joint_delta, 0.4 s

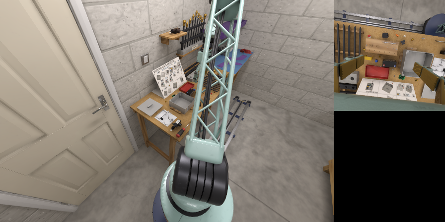R joints 64 48 82 -1 51 -64, 415 -804 1048, -2 2 -100, 0 100 2, 176. Torso joints 223. Base. Head -51 47. Camera 31 148 1652, 43 -53 -73, -77 -64 0

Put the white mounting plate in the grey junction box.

R483549469507468512501 B500500500
